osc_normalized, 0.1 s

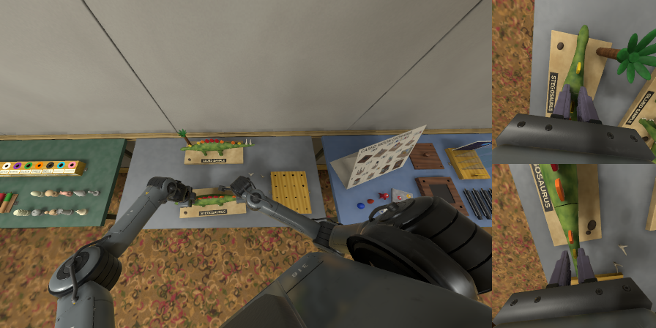R 347 -96 143, 1 2 -100, 87 -50 0, 17. L 479 129 126, 1 0 -100, 87 -49 0, 18. Base. Camera 207 -31 996, 30 -20 -93, -56 -83 0

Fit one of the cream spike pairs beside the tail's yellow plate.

[-0.004, -0.003, 0.055, 0.000, 0.000, 0.000, -0.11, 0.000, 0.000, 0.000, 0.000, 0.000, 0.000, 0.63, 0.000, 0.000, 0.000]
